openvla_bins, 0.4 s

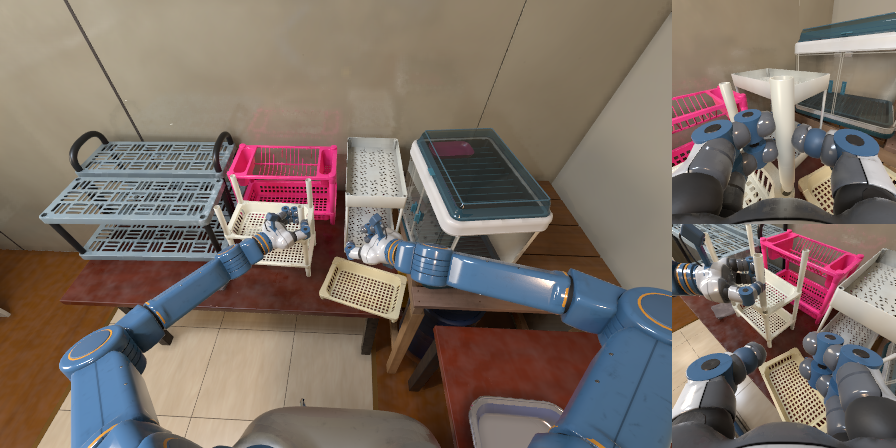R 63 41 740, -55 -16 82, 78 -46 43, 33, tips 0 -29 116, 15 27 117, -15 27 117. L -102 -12 852, 73 -49 47, 68 53 -50, 11, tips 0 18 106, 15 -15 109, -15 -16 109. Camera 918, 0 -68 -74

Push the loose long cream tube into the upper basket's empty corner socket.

128 128 128 128 128 128 73 128 128 128 128 128 128 128 128 128 127 130 132 130 129 127 0 128 128 128 128 128 128 128 128 128
